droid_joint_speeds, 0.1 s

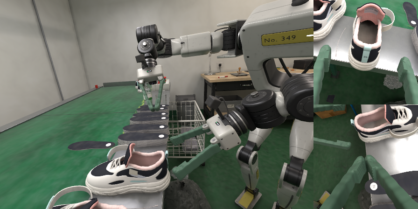R joints 120 49 -76 91 -65 6 -92, 714 -251 186, 33 49 -81, 72 -68 -11, 0. L joints 112 14 -101 83 -14 -28 -86, 765 -96 95, 65 -58 -50, -67 -75 0, 124. Torso joints 327. Camera 1009 148 363, -58 -75 -32, -77 63 -8

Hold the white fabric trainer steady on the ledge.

[-0.01, -0.17, -0.09, -0.14, 0.06, -0.21, -0.20, 1.00, 0.01, -0.02, 0.00, 0.02, -0.02, -0.04, 0.01, 0.00, 0.000]
